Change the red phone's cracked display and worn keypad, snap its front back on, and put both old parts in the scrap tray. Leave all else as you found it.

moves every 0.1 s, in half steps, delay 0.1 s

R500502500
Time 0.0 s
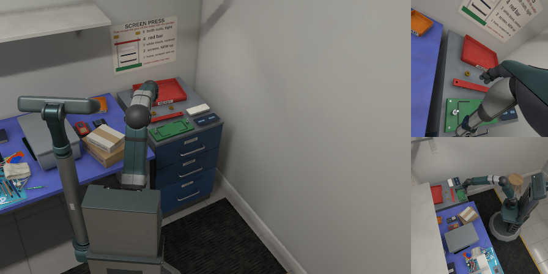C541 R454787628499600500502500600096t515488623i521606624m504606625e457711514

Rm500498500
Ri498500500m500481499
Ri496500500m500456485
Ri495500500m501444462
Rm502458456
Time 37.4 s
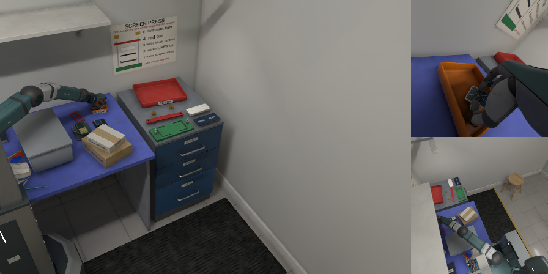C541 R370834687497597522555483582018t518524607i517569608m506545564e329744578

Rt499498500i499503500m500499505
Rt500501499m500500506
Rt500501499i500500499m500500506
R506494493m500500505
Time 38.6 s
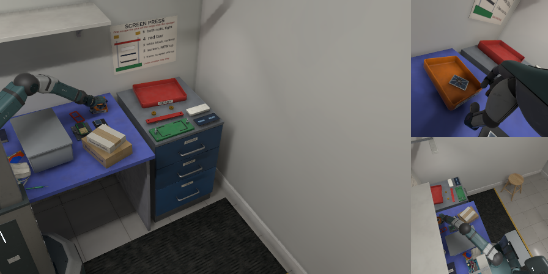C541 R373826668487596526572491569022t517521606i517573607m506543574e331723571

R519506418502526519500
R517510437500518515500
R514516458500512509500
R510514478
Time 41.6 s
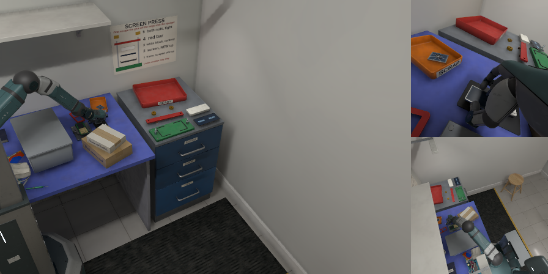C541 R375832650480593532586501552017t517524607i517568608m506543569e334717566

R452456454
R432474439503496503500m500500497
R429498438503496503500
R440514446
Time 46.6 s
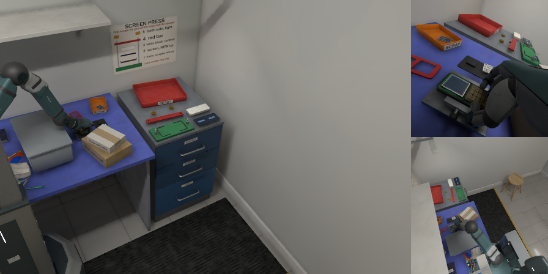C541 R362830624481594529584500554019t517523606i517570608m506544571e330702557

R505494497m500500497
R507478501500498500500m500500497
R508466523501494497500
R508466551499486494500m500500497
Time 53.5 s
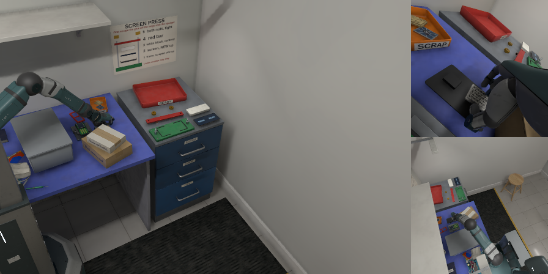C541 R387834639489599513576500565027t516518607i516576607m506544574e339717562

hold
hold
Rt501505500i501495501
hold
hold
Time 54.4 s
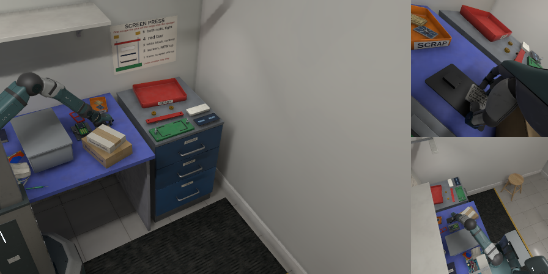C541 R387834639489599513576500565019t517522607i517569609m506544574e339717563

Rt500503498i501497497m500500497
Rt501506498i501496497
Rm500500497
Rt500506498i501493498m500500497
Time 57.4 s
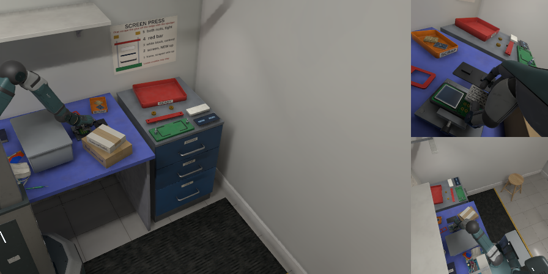C541 R364825625482594530584499553019t518523607i517569608m506545563e329700555

R499514494
R505508496
hold
hold
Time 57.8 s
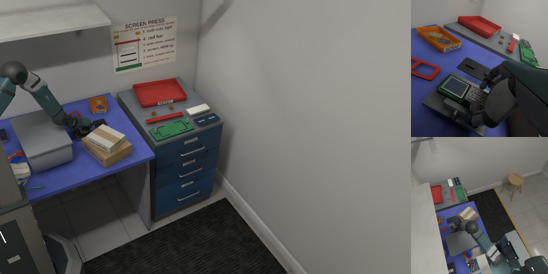C541 R362828624482594530584499554019t518523607i517569608m506545563e329701557

hold
R507506497
R507510497502500499500
R507510497
R507508497
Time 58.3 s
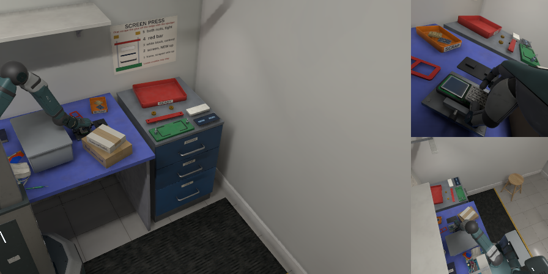C541 R362829624482594530584499554019t518523607i517569608m506545563e330702557

hold
hold
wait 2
R506500495500498500500
hold
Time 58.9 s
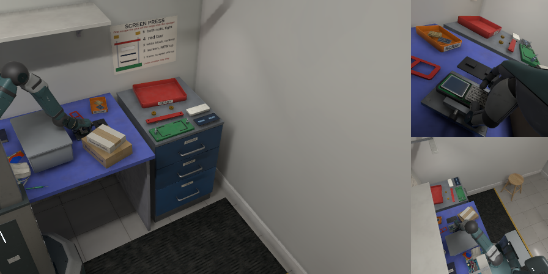C541 R362830624482594531584498554019t518523607i517569608m506545563e330702558

hold
R506504495
hold
hold
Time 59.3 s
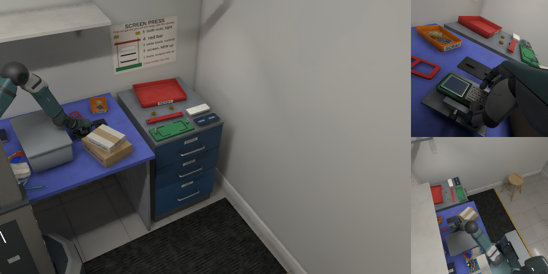C541 R362830624483594530584498554019t518523607i517569608m506545563e330702557

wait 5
Rt499503499i500496499
Rt499500500i500499500
Rt500498500i500502500
Rt500496500i500504500
hold
Rt500499500i500503500m500499503
R506502495m500499504
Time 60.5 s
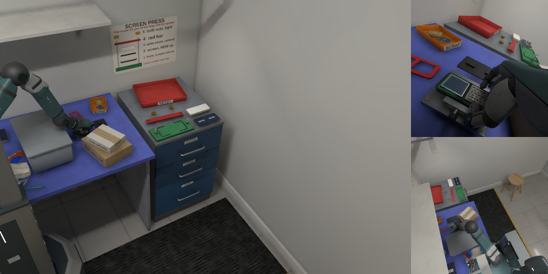C541 R362830624483594530584498555024t517520607i517572608m506545563e330703558

Rm500499507
R505494497t499500500m500500506
R504480500
R496468515501496502500m500500503
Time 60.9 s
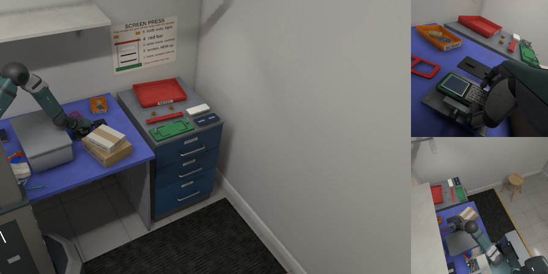C541 R362830624483594530584498555024t517520607i517574608m506543569e330702557

R483466539501492502500m500500503
R468474563501488502500i499500499
R457486584502486504500m500500502
R451496593502486504500
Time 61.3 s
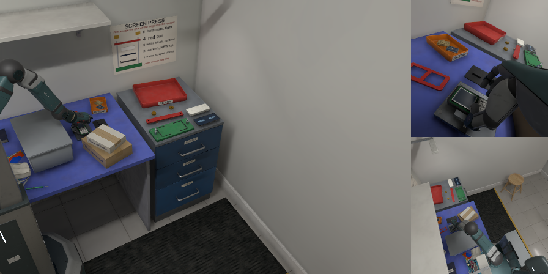C541 R358823632481594529581498558024t516520607i517574608m506544573e326700557

R450500596504486505500
R451506589503488503500
R457518577503490503500
R470528558502494504500
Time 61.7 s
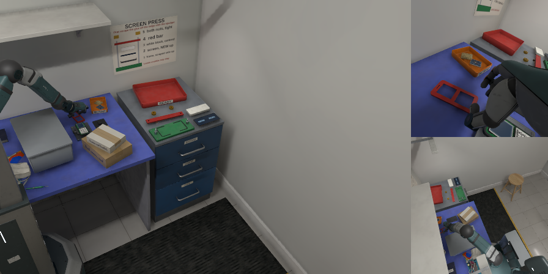C541 R347823652476593528575499566024t516520607i516574607m506543574e321706565

R486536531
R496532511503498501500
R502522499
R505510497
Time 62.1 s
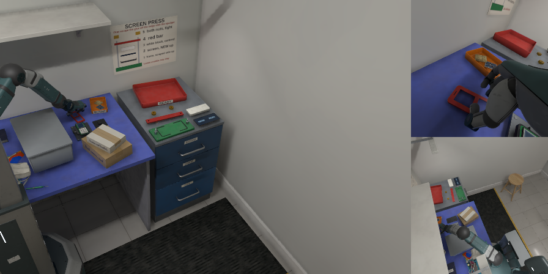C541 R342829661474592528573500568024t516520607i516574607m506543574e319713571

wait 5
R505500497
hold
hold
hold
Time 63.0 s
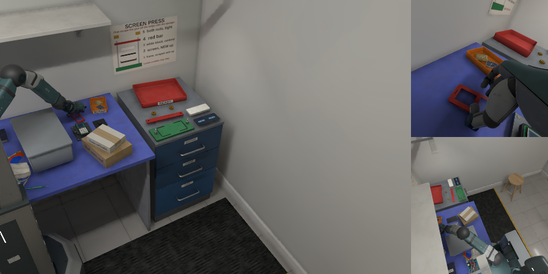C541 R342830661474592529573499568024t516520607i516574607m506543574e319714571

R505508497t499493503i499507503
R506516495501502502500
R506520495
R506520495
R505520497
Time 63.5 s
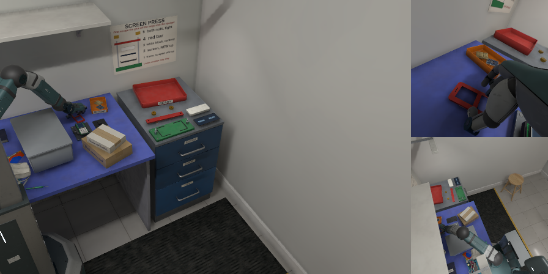C541 R342833661473592529574500567034t516513610i515580610m506543574e320716572

R505518497
R505510497
hold
hold
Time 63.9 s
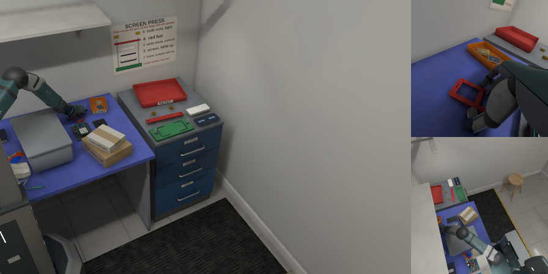C541 R342836661473592529574500567034t515513610i515581610m506543574e320718573

R506502495t501505497i501495497
hold
Rt501505497i501495498
R505502497t500504499i500495500
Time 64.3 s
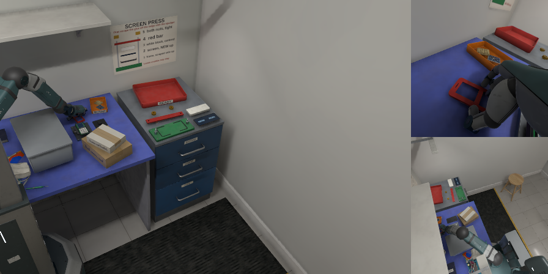C541 R342836661473592529574500567028t516517607i516576608m506543574e320718573

Rt500505499i500495500
Rt500502499i500498499
Rt500509498i501492497m500500498
Rt501515496i503486494m500500497
R505494496t501517495i503483493m500500497
R505478496m500500497
R510458489m500500497
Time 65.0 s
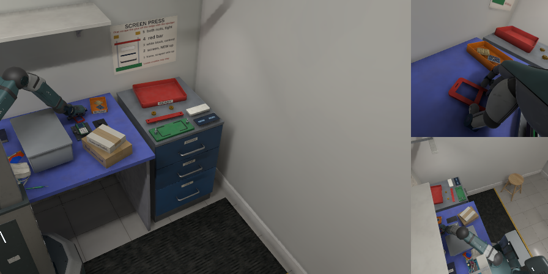C541 R342836661473592529574500567026t517519607i517575608m506544571e320718573

R520444473500504500500m500500497
R534446449500506500500m500500497
R543462423500510500500
R552480408500512500500m500500497
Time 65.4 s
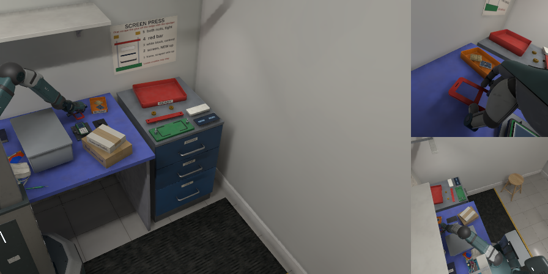C541 R345826656474592530575500566026t517519608i516575608m506544568e320709568

R556494401498514501500
R554502407498514501500m500500497
R547508421498512501500
R537514441498508501500
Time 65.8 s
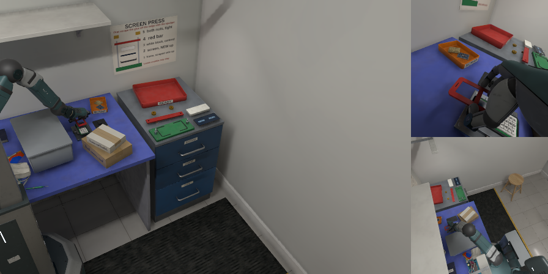C541 R354823637478592532582500558026t517519608i516575608m506544565e324701560

R525518464500504500500m500501499
R516516482500502500500
hold
hold
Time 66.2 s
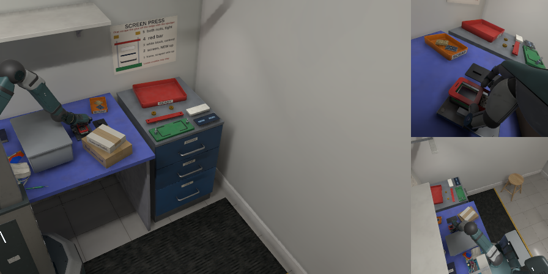C541 R358826630479592533584500554026t517519608i516575608m506544563e327701558

hold
hold
R508508494496496500500
R507512492491494500500
R508514494
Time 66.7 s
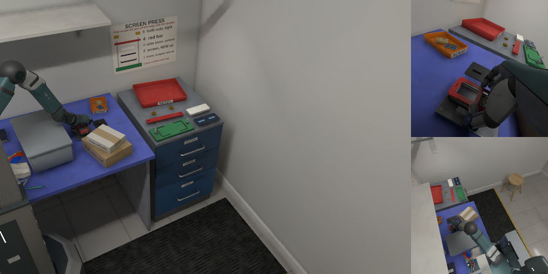C541 R359827629479593530583501555026t517519608i516575608m506545563e327701558

R506514495496498500500
R506512495497498499500
R505510496
R505512496500498500500
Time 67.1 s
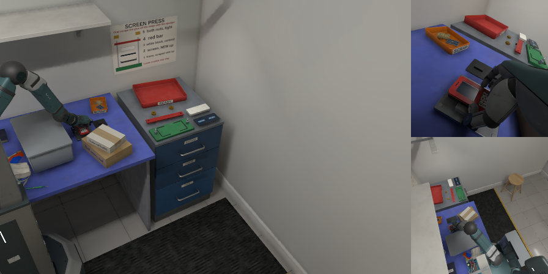C541 R359829629479594527582502557027t518519608i517575608m506545563e328702559

hold
Rt498517494i503483494
hold
R506508495
R506504495499500503500
R505500496499502503500
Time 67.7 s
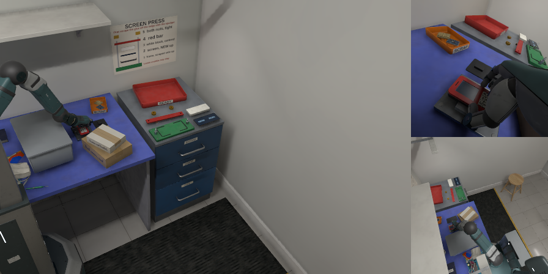C541 R359829629479594527582502557027t519519608i517575608m506545563e328703559

R505498496
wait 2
Rt499509497i501491497
Rt500500499i500499500
Rt499498500i500502500
Rt499495503i499505502
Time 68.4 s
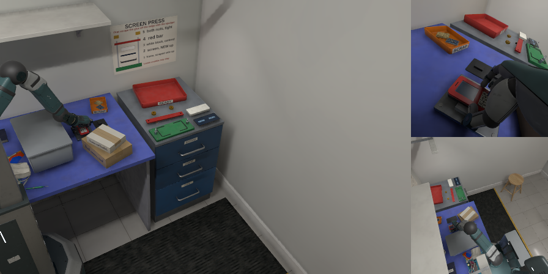C541 R359829629479594527583503556027t518518608i517575608m506545563e328702559

Ri499505503
Rt499496503m500499505
Rt499498500i499501501m500500506
Rt498500499m500500506
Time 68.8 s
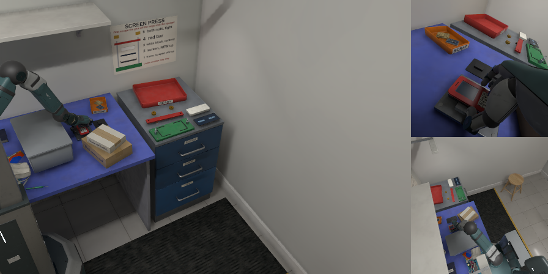C541 R359829629479594527583503556034t517513611i516580611m506544565e328702559

R507494497i499500500m500500506
R507484497m500499505
R509466496502500499500
R513448494m500500502
